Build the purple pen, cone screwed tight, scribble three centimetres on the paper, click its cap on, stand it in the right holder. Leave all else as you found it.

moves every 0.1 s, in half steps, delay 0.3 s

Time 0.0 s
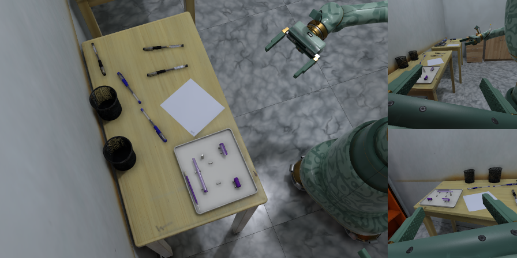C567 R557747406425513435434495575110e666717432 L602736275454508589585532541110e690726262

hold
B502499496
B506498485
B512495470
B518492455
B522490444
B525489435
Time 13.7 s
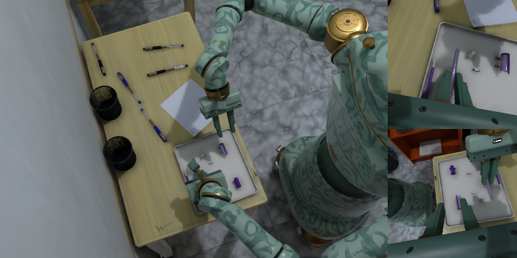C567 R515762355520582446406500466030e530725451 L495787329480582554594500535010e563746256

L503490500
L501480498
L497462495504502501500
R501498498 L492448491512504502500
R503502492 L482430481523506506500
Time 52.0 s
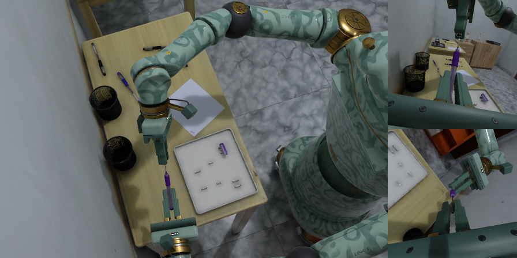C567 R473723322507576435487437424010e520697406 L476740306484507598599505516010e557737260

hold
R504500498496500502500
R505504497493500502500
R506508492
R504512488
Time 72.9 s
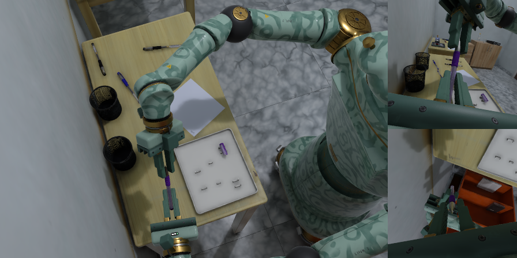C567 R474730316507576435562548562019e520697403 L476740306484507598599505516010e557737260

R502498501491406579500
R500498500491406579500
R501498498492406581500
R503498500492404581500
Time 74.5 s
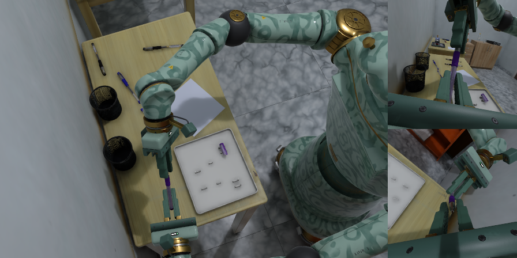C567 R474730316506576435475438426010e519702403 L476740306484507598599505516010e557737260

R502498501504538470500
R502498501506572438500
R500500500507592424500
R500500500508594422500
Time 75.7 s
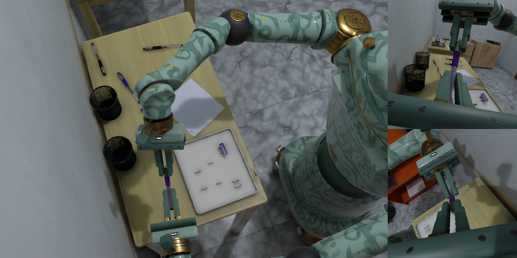C567 R473730316506576435403520514010e519700403 L476740306484507598599505516010e557737260

R502500501509596421500
R502500501508594422500
R503500502508594422500
R503500500508594422500
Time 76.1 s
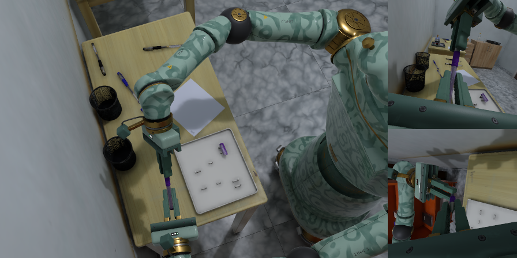C567 R473730316507576435459561567010e519699403 L476740306484507598599505516010e557737260

R503500500508596419500
R503500500508596419500
R502500501509594421500
R502498501509596421500
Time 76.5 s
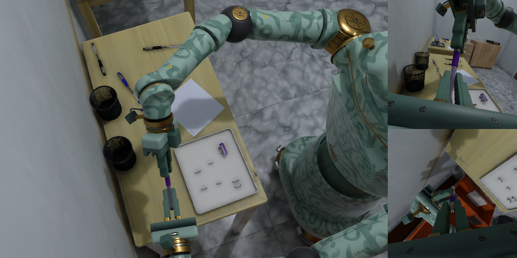C567 R473730316506576435544556570011e519698403 L476740306484507598599505515010e557737260

R503498500509596421500
R503500500508596419500
R500500500506594421500
R500500500507590427500e504484498
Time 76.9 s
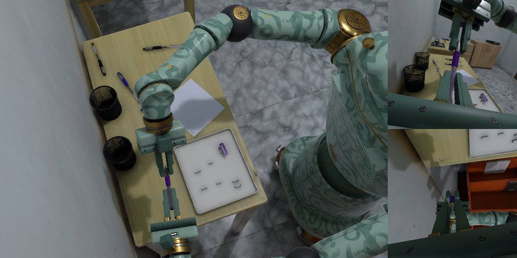C567 R474730316506576435597509520011e520697403 L476740306484507599599505516010e557737260

R502498501506558454500
R502498501502522481500
hold
hold
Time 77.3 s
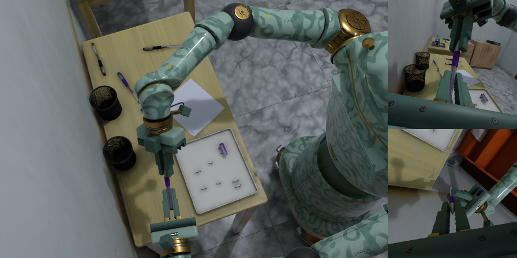C567 R473730316506575435578455456011e520694403 L476740306484507598599504516010e557737260

R500498500502500501516
hold
R503498500
hold
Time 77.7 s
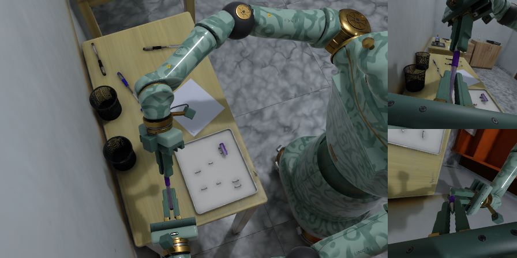C567 R473730316507575435570450449010e521694403 L476740306484507598599504516010e557737260

R502496501
R499490507
R500482516499498502500
R503476525499492507500
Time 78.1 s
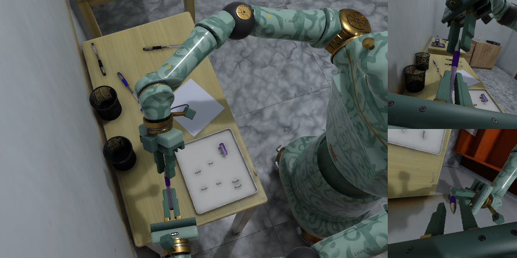C567 R474730316507576435570450449026e521694402 L476740306484507598599505516010e557737260

R507476533499482514500
R511486537499468524500
R517498539497454536500
R523514536495440545500
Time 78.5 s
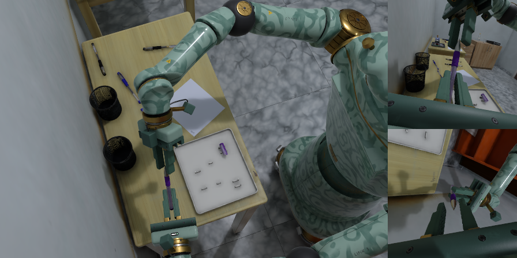C567 R473727319506576435572452451026e521692405 L476740306484507598599505516010e557737260

R528526532496430550500
R529534531495426555500
R529538531494424556500
R529536531494424556500
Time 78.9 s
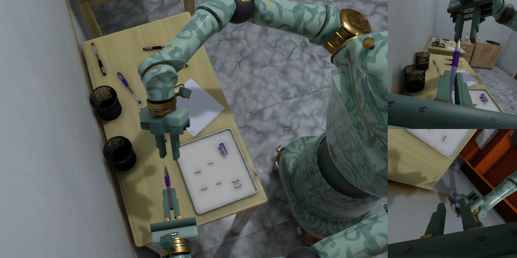C567 R477727327508576435593472478026e521692414 L476740306484507598599505516010e557737260

R530536529495424555500
R530536529493424553500
R530536529492424552503
R529536531491424554500
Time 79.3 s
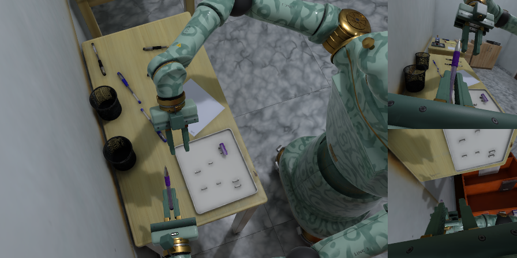C567 R483735333510577437595513530026e521697424 L476740306484507598599505516010e557737260

R529536531491424554500
R529536531491424554500
R530536529492422552500
R529534528490422551500
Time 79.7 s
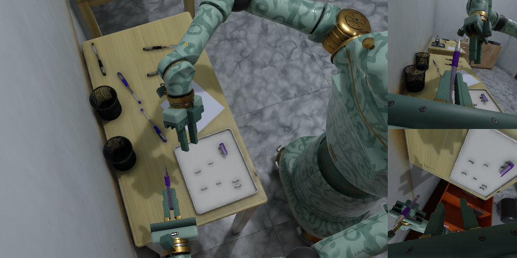C567 R489743339512578439554546571029e522702432 L476740306484507598599505516010e557737260

R529536528490422551500
R529536531487422551500
R530536529487422551500
R530536529487422551500
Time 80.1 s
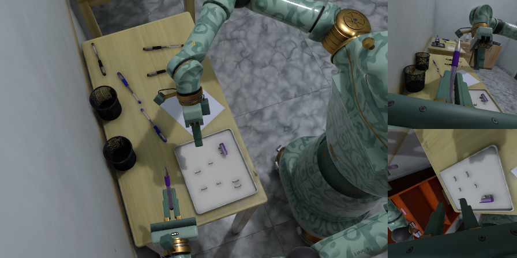C567 R495751345515580441489560579029e524707438 L476740306484507598599505516010e557737260

R530536529489422550500e513512526
R529534531487422548500e514512527
R528536530486422547503e516514528
R527538527487426546500
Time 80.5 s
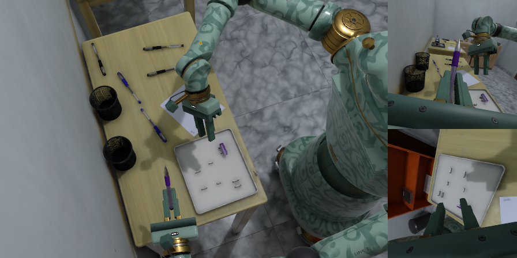C567 R501759351516581443429549550029e527712445 L476740306484507598599505516010e557737260

R527536521488432541500
R523532513490446533500
R519528508491460524500
R513522503496476515500
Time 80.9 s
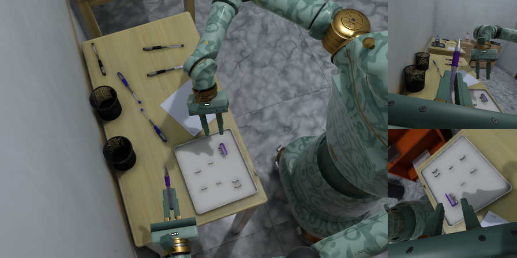C567 R507767357518581445402520498032e530714450 L476740306484507598599505516010e557737260

R507514498498488506500
R504506495
hold
hold
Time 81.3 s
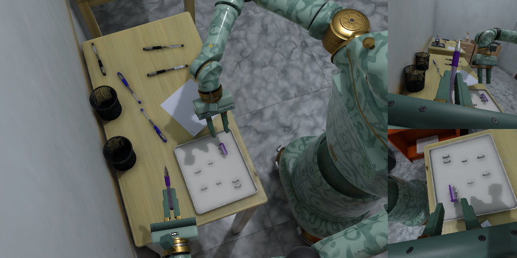C567 R511773359519582446405501467032e531717452 L476740306484507598599505516010e557737260

R502498501
R502500501
R504508495
R506518487500502500500
R509530476500504500500
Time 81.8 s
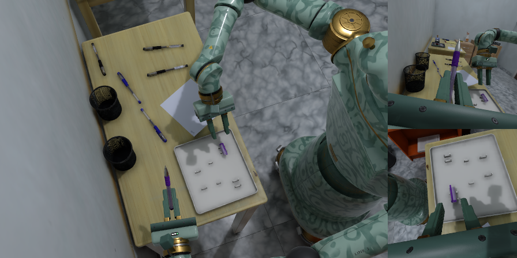C567 R511774359520582446406500466032e531718452 L476740306484507598599505516010e557737260

R509540469499506502500
R511540470
R509534476
R505520484500502500500
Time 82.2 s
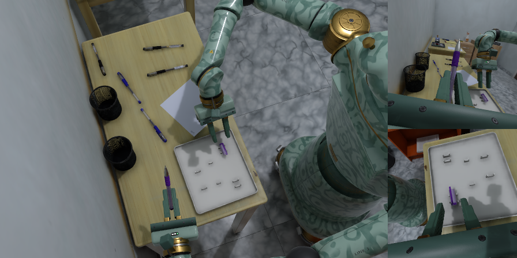C567 R512778356519582446406501467032e530720450 L476740306484507598599505516010e557737260

R505512491
R504504495
hold
hold
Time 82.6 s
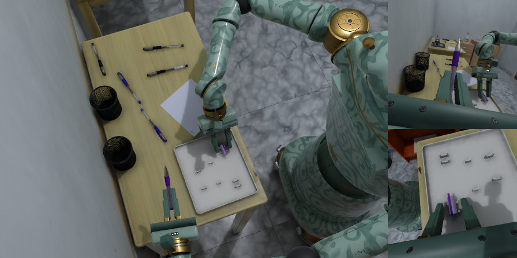C567 R513785351518582446405500469032e528724446 L476740306484507598599505516010e557737260

R502500501500500500468
hold
hold
R500498500
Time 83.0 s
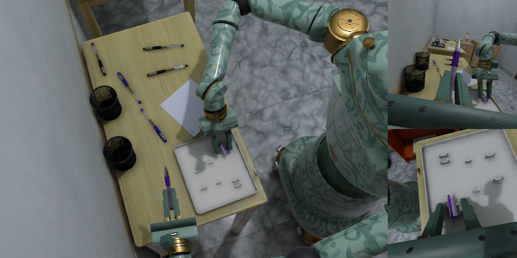C567 R513786350518582446405500469032e527724445 L476740306484507598599505516010e557737260

hold
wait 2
R502490501
R500478503
R495462509498500499500 L502498501499500502500
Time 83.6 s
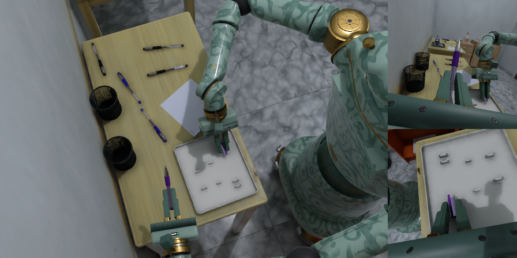C567 R513786350518582446405500469013e527724445 L476740306484507598599505516010e557737260

R491448518497500495500 L503498502496498505500
R479440537496500489500 L508500506487494513500
R471436553494498482500 L512502507477488523500
R461438569492498478500 L518502512463486534500
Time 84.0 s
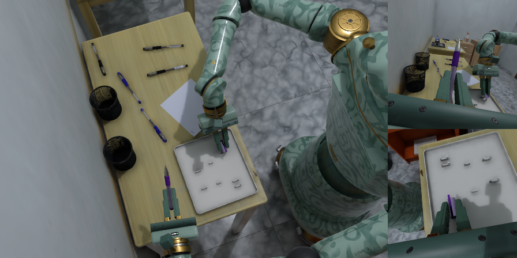C567 R513780352518581445405501469013e528722447 L476740306484507598599506516010e557737260

R452440580489498476500 L522502515451484543500
R450444586488498473500 L525502517443484546500
R451446584488498473500 L528502517437488547500
R456450575491498475500 L529502515433492546500
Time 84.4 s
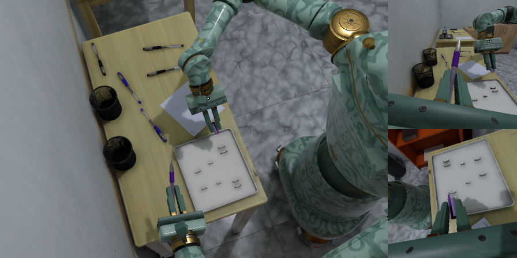C567 R506767364529575440406511468013e531719453 L479741309472524593594528521010e563742252

R463458563493498479500 L529502515429496541500e509456469
R472470544495498483500 L530502514426500536500e498444480
R483482528497498490500 L528500512424502532500e486432492
R493492512 L530500511422506528500
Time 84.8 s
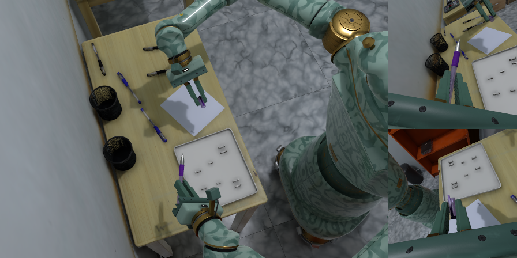C567 R496756380541563434409524466013e533717455 L484742312452550572576565506010e570739241

R499498504 L533498510420508521500
L533498510419510515500
L533496510419510509500
L533496510418512504500
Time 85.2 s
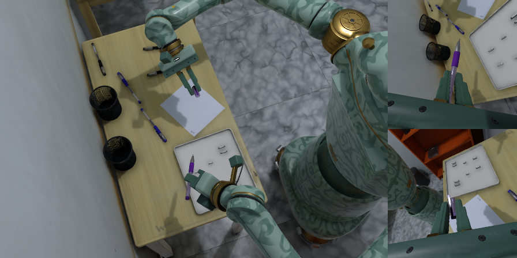C567 R493753385546559433411528464013e532716454 L490743314440569540560572465010e568726239

L534494509420512498500
R502498501 L532494508427510493500
L528494507439508490500
L519496505458506492500
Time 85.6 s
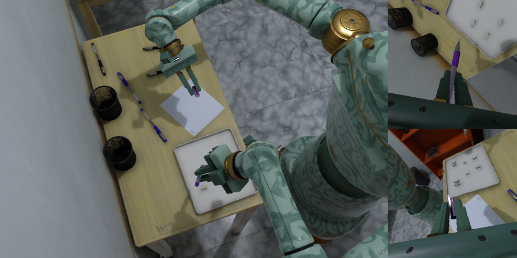C567 R493753385546559433411528464013e532716454 L496742316437577502551543425010e561705248

L513496503474504495500
L509498502485502496500
hold
hold
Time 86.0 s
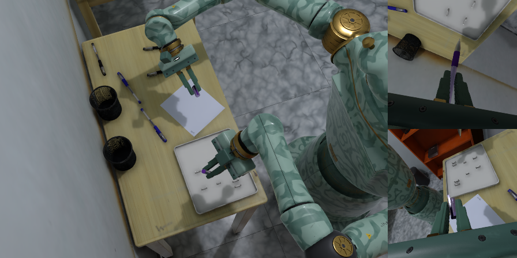C567 R493753386546559433411528464013e532716454 L501741317440576475548508412010e558688263

L500498500
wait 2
B500497500
B499490500
R500500503498500499500 B497479500
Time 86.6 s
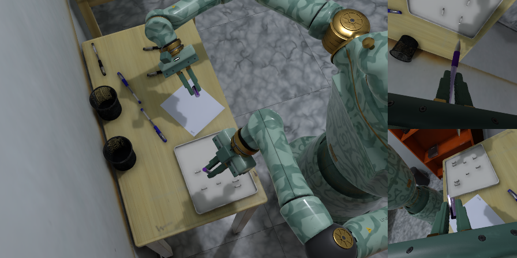C567 R493753386546559433411528464013e532716454 L501741317441575472547504412010e557686266

B495468500
B494460500
R502498501 B493453500
B493450500
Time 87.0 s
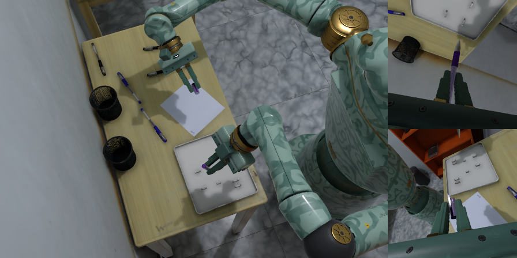C567 R492753389546559433411529464013e531716458 L501741321441575472547505412010e557686271

B492448500
B492449499
B493453500
B495460500
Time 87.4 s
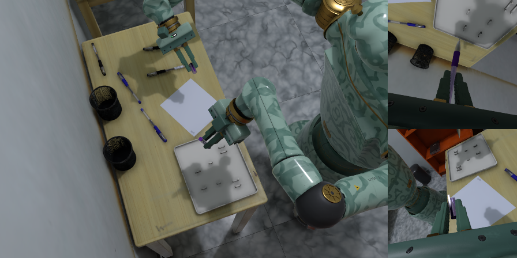C567 R490753409546559433411529464013e529716477 L499741341441575472547504412010e555686289

B496469500
B497480500
B498491500
hold
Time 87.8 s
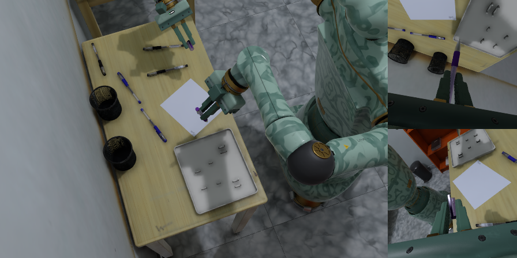C567 R488753429546558433411529464013e527716496 L497741361441575472547504412010e553686309

hold
hold
hold
hold
